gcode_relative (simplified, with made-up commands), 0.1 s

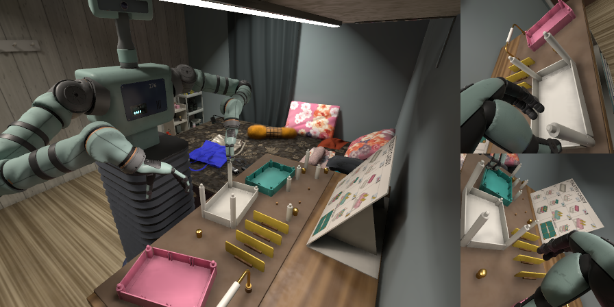R 421 -212 1020, 5 7 -100, 61 78 9, 81, tips 13 -10 103, 18 89 104, 3 90 105. L 369 141 960, -3 4 -100, -61 79 5, 38, tips 13 -13 105, 18 -64 106, 4 -64 105. Base. Camera 852 -509 1374, -53 72 -44, 81 59 -2

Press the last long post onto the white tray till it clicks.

T1 G91 G1 X0.0 Y-0.4 Z-0.1
T2 G91 G1 X9.3 Y14.9 Z4.7 A-0.3 B-0.5 C3.4 S38.5
